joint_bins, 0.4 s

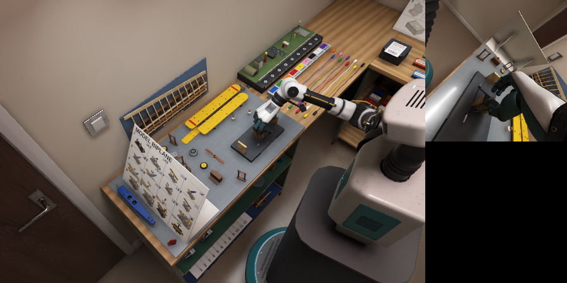R joints 3 47 108 84 -73 -64, 424 -308 965, 22 9 -97, 27 95 15, 30, tips 15 24 124, 24 69 126, 6 68 125, -10 40 66, -22 39 60. Torso joints 449. Base. Camera 176 503 2071, 30 -48 -82, -87 -49 -4

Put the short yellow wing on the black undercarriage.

157 110 111 102 110 156 61 128 129 128 128 127 128 129 128 128 127 128 128 129 128 128 128 128 128 128
